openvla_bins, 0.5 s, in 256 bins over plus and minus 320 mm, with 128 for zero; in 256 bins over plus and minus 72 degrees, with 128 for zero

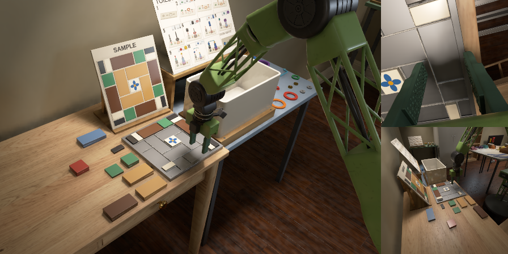R 28 71 1294, -9 77 63, 70 50 -51, 50. Base. Camera 890, 10 -79 -61

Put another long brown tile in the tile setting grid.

91 150 93 127 129 128 124 128 128 128
